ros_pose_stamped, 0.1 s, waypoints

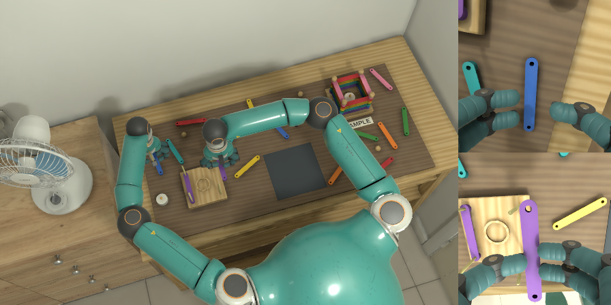R 487 88 140, 0 0 -100, -19 -98 0, 9, tips 0 -16 130, 12 11 130, -12 11 131. L 644 277 60, 0 1 -100, 6 100 1, 27, tips 0 23 129, 12 -22 130, -12 -22 130. Base. Camera -129 252 1585, 40 -13 -91, -44 -90 -7
right_pose: {position: {x: 0.4875, y: 0.0877, z: 0.1399}, orientation: {x: -0.996, y: 0.093, z: -0.002, w: 0.002}}
right_gripper: {position: 0.0094}
right_thumb: {thumb_x: 0.0000, thumb_y: -0.0156, thumb_z: 0.1300}
right_index: {index_x: 0.0115, index_y: 0.0108, index_z: 0.1303}
right_middle: {middle_x: -0.0115, middle_y: 0.0110, middle_z: 0.1307}
left_pose: {position: {x: 0.6439, y: 0.2773, z: 0.0603}, orientation: {x: -0.031, y: -1.000, z: -0.003, w: 0.002}}
left_gripper: {position: 0.0275}
left_thumb: {thumb_x: 0.0000, thumb_y: 0.0228, thumb_z: 0.1294}
left_index: {index_x: 0.0115, index_y: -0.0216, index_z: 0.1300}
left_middle: {middle_x: -0.0115, middle_y: -0.0219, middle_z: 0.1304}
base: {forward: 0.0000, left: 0.0000, turn_left: 0.000}

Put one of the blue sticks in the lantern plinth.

right_pose: {position: {x: 0.4852, y: 0.1097, z: 0.1285}, orientation: {x: -0.996, y: 0.088, z: -0.003, w: 0.003}}
right_gripper: {position: 0.0000}
right_thumb: {thumb_x: 0.0000, thumb_y: -0.0118, thumb_z: 0.1278}
right_index: {index_x: 0.0115, index_y: 0.0074, index_z: 0.1281}
right_middle: {middle_x: -0.0115, middle_y: 0.0090, middle_z: 0.1300}
left_pose: {position: {x: 0.6591, y: 0.2719, z: 0.0222}, orientation: {x: -0.032, y: -0.999, z: -0.006, w: 0.002}}
left_gripper: {position: 0.0277}
left_thumb: {thumb_x: 0.0000, thumb_y: 0.0230, thumb_z: 0.1294}
left_index: {index_x: 0.0115, index_y: -0.0222, index_z: 0.1300}
left_middle: {middle_x: -0.0115, middle_y: -0.0218, middle_z: 0.1305}
base: {forward: 0.0000, left: 0.0001, turn_left: 0.000}
